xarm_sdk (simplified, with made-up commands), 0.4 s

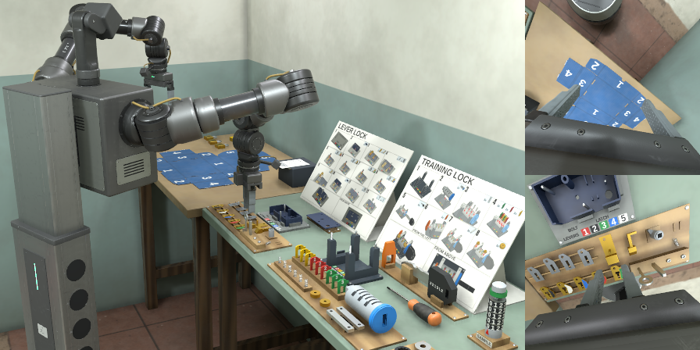R 395 -287 876, 0 0 -100, -51 -86 0, 32. L 561 293 1089, 0 0 -100, 0 100 0, 110. Base. Camera -1047 -1542 1609, 73 61 -31, 64 -77 0
right.set_servo_cartesian([395.4, -286.5, 876.1, 179.9, -0.2, -30.5])
right.set_gripper_position(245)
left.set_servo_cartesian([561.0, 293.0, 1088.8, -180.0, -0.1, -180.0])
left.set_gripper_position(850)
base.move(0.0, 0.0, 0.0)

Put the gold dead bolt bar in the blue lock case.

right.set_servo_cartesian([387.1, -283.8, 867.2, 180.0, -0.1, -25.0])
left.set_servo_cartesian([561.3, 292.7, 1088.6, -180.0, 0.0, -180.0])
